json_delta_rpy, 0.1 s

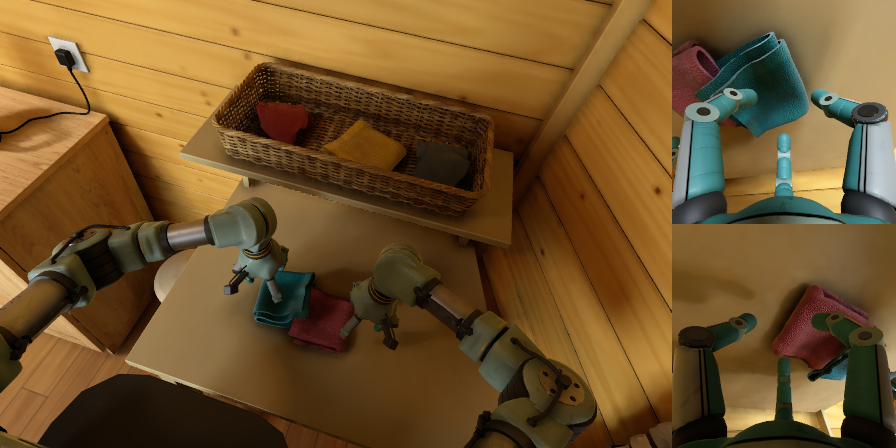R 500 -174 67, 0 17 -99, -3 98 17, 69, tips 0 -42 146, 37 21 147, -37 21 146. L 521 48 81, 10 -5 -99, -22 97 -7, 68, tips 0 42 147, 36 -21 147, -36 -21 147. Base. Camera 118 -174 874, 60 13 -79, 29 -95 7

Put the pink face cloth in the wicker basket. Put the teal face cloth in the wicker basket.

{"right": {"position": {"x": -0.4, "y": 3.7, "z": -1.5}, "rotation": {"roll": -0.2, "pitch": -0.1, "yaw": 0.0}, "grip": 0.49}, "left": {"position": {"x": 0.5, "y": 2.9, "z": -3.8}, "rotation": {"roll": -1.3, "pitch": 0.6, "yaw": -0.8}, "grip": 0.50}}
